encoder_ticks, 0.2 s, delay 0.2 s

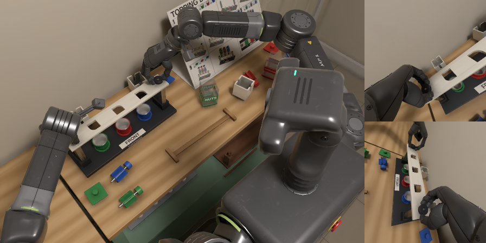R joints 105 31 -89 85 100 -59 -5, 563 -49 149, 0 -1 -100, 53 85 -1, 22, tips 11 29 123, 25 66 126, 6 66 125, -10 41 57, -21 41 52. L joints 125 57 -114 104 78 -62 51, 549 280 148, -1 0 -100, -100 0 1, 21, tips 20 -29 124, 24 -64 125, 6 -65 125, -10 -41 57, -21 -41 52. Torso joints 229. Base. Camera -15 331 905, 43 -36 -83, -65 -76 -1
3244,2403,1030,3010,3189,1371,1990,22,11,29,123,25,66,126,6,66,125,-10,41,57,-21,41,52,3475,2699,749,3235,2931,1342,2629,21,20,-29,124,24,-64,125,6,-65,125,-10,-41,57,-21,-41,52,229,0,0,2048

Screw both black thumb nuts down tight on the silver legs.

3344,2361,908,3131,2905,1306,2711,7,19,42,121,23,58,123,6,59,122,-10,44,56,-21,41,51,3372,2727,853,3075,3298,1397,1869,5,11,-37,122,23,-61,124,7,-63,124,-10,-43,55,-21,-42,51,230,0,0,2048
